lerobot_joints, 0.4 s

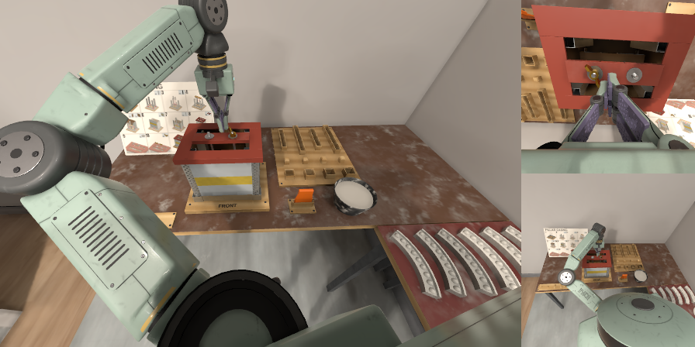R joints -43 110 67 91 68 111 136, 702 -57 253, 0 0 -100, 22 98 0, 0. Torso joints 612. Base. Head -17 47. Camera 232 -24 530, 65 -20 -73, -30 -95 0
{"j1.pos": -42.5, "j2.pos": 110.0, "j3.pos": 66.7, "j4.pos": 91.0, "j5.pos": 68.1, "j6.pos": 111.5, "j7.pos": 136.0, "grip.pos": 0, "t1.pos": 612.4, "forward.pos": 0.0, "left.pos": 0.0, "turn_left.pos": 0.0, "pan.pos": -17.3, "tilt.pos": 46.9}

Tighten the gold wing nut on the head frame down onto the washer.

{"j1.pos": -44.3, "j2.pos": 116.2, "j3.pos": 70.7, "j4.pos": 90.1, "j5.pos": 62.4, "j6.pos": 107.2, "j7.pos": 99.5, "grip.pos": 35, "t1.pos": 610.9, "forward.pos": 0.2, "left.pos": 0.0, "turn_left.pos": 0.0, "pan.pos": -17.3, "tilt.pos": 46.9}
